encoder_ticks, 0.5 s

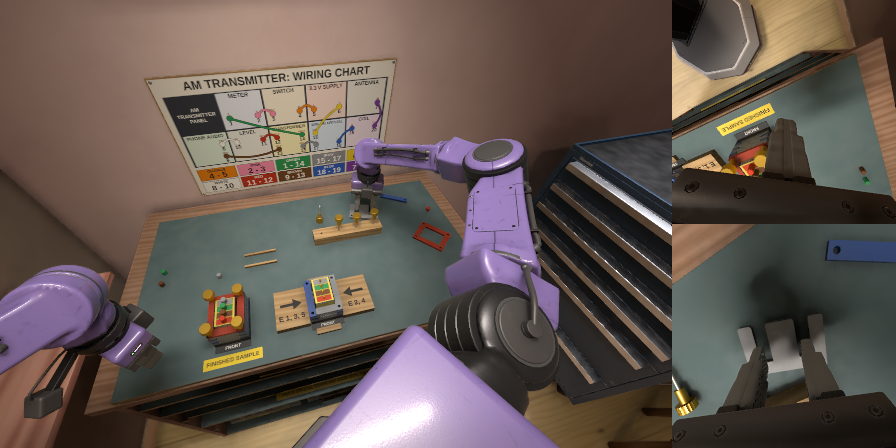R joints 108 70 46 73 -56 -76 -112, 507 -560 48, 3 -4 -100, -75 -66 0, 38. L joints 104 37 77 114 -52 -98 38, 430 88 162, 0 0 -100, 91 41 0, 0. Torso joints 764. Base. Head -43 48. Camera 108 -54 663, 49 -46 -74, -68 -73 0
3281,2839,2567,2874,1415,1183,776,38,3231,2473,2920,3341,1456,938,2485,0,764,0,0,2048,1556,2593

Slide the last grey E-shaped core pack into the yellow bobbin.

3244,2822,2562,2857,1416,1229,750,38,3231,2473,2920,3342,1456,938,2485,0,764,0,0,2048,1556,2593
